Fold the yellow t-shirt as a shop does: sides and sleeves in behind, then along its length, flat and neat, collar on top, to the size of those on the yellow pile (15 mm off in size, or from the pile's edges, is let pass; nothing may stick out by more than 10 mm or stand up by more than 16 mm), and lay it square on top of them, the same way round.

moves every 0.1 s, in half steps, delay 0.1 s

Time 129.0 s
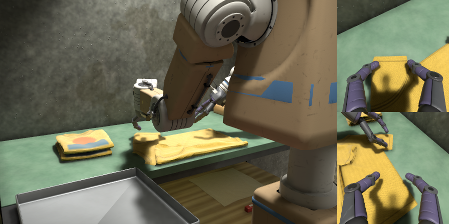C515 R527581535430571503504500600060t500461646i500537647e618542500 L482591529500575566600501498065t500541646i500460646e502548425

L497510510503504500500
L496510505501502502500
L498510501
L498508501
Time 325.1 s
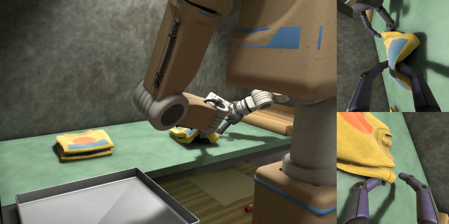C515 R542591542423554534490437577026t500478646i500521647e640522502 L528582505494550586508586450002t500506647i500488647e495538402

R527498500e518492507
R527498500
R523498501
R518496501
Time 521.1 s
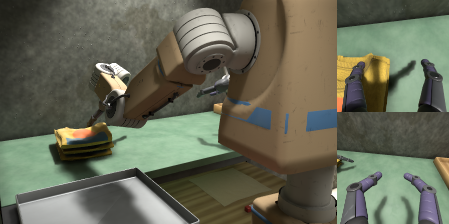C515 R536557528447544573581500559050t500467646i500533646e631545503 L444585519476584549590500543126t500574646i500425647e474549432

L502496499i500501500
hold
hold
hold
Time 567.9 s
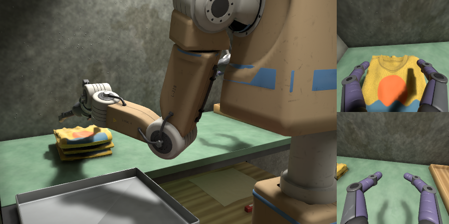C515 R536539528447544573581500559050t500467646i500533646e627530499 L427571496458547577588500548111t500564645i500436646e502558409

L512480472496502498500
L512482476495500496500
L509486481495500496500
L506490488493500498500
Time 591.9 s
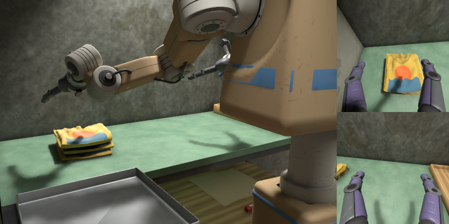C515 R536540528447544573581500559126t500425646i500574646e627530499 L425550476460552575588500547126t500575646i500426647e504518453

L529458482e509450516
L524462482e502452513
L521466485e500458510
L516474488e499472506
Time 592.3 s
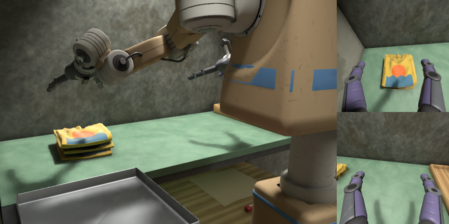C515 R536539528447544573581500559126t500425646i500574646e627530499 L431541473460553575588500547126t500575646i500426647e506505457

L511482492e498480504
L508488494
hold
hold
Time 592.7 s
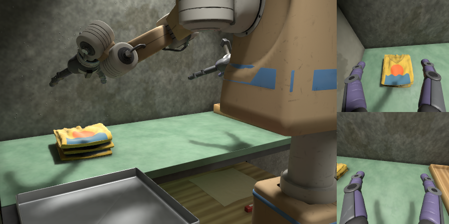C515 R536539528447544573581500559126t500425646i500574646e627530499 L433538471460553575588500547126t500575646i500426647e506499458

hold
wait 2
R505496496 L502498493
hold
hold
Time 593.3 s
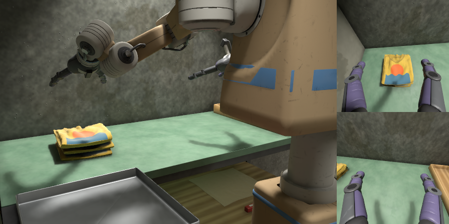C515 R536539528447544573581500559126t500425646i500574646e627530499 L433538471460553575588500547126t500575646i500426647e505498458

hold
hold
hold
hold
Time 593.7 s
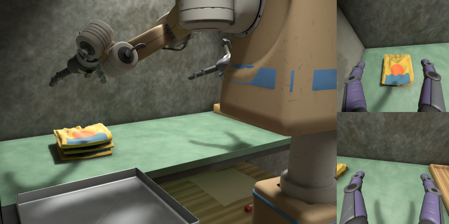C515 R536539528447544573581500559126t500425646i500574646e627530499 L433538471460553575588500547126t500575646i500426647e505498458

hold
hold
hold
hold
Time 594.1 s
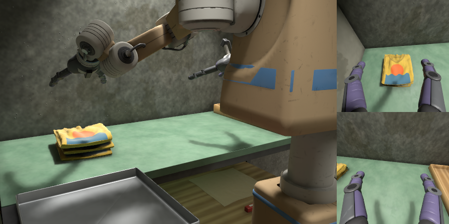C515 R536539528447544573581500559126t500425646i500574646e627530499 L433538471460553575588500547126t500575646i500426647e505498458

done
